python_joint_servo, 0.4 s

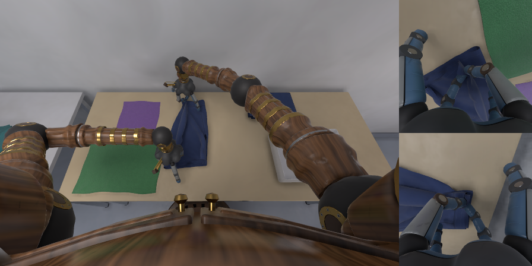R joints -3 66 -88 39 72 -70 86, 809 71 852, 3 3 -100, 74 -68 1, 0, tips 0 -11 173, 115 0 177, 1 9 172, -116 0 177. L joints 54 64 -128 130 45 -82 16, 382 136 865, 0 0 -100, -30 95 0, 0, tips 0 8 176, 115 0 177, 0 -10 176, -116 0 177. Torso joints 480. Base. Camera 102 1 1705, 46 -2 -89, -3 -100 0
right.servo_j([-0.051, 1.147, -1.538, 0.673, 1.265, -1.216, 1.509])
right.gripper.move(0.000)
right.move_thumb(0.000, -0.011, 0.173)
right.move_index(0.115, 0.000, 0.177)
right.move_middle(0.001, 0.009, 0.172)
right.move_ring(-0.116, 0.000, 0.177)
left.servo_j([0.939, 1.118, -2.237, 2.265, 0.792, -1.424, 0.276])
left.gripper.move(0.000)
left.move_thumb(0.000, 0.008, 0.176)
left.move_index(0.115, 0.000, 0.177)
left.move_middle(0.000, -0.010, 0.176)
left.move_ring(-0.116, 0.000, 0.177)
torso.move(0.480)
base.move(0.000, 0.000, 0.000)

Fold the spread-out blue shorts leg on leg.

right.servo_j([-0.050, 1.145, -1.538, 0.676, 1.262, -1.213, 1.511])
right.move_thumb(0.000, 0.007, 0.161)
right.move_index(0.116, 0.000, 0.177)
right.move_middle(0.000, -0.017, 0.152)
left.servo_j([0.940, 1.116, -2.241, 2.264, 0.789, -1.422, 0.277])
left.move_thumb(0.000, -0.015, 0.158)
left.move_middle(0.000, 0.023, 0.149)
